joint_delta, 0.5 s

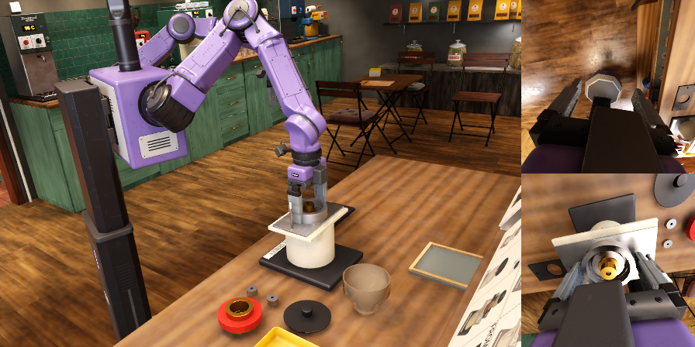R joints 135 4 -61 121 70 -53 -14, 268 -544 152, 0 0 -100, -94 -33 0, 94. L joints 130 -7 29 64 5 -82 55, 586 35 254, 0 0 -100, 0 -100 0, 94. Torso joints 774. Base. Camera -286 -1295 633, 46 80 -38, 85 -52 -8

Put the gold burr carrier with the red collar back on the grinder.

R536451457504468431556500 L502501500502500501499500 B500500500
